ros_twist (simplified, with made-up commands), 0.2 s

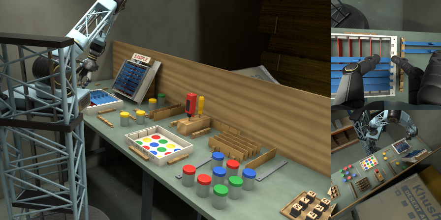R 636 110 125, -23 32 -92, 71 70 7, 30, tips 0 -28 176, 30 123 159, 0 26 178, -30 123 159. Base. Camera -1079 -597 672, 93 7 -37, 10 -99 6

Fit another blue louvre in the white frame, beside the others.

twist: {linear: {x: 0.143, y: 0.188, z: 0.001}, angular: {x: -0.01, y: -0.01, z: 0.01}}
gripper: {position: 0.030}
thumb: {thumb_x: 0.000, thumb_y: 0.000, thumb_z: 0.000}
index: {index_x: 0.000, index_y: 0.000, index_z: 0.000}
middle: {middle_x: 0.000, middle_y: 0.000, middle_z: 0.000}
ring: {ring_x: 0.000, ring_y: 0.000, ring_z: 0.000}
cmd_vel: {linear: {x: 0.000, y: 0.000}, angular: {z: 0.00}}
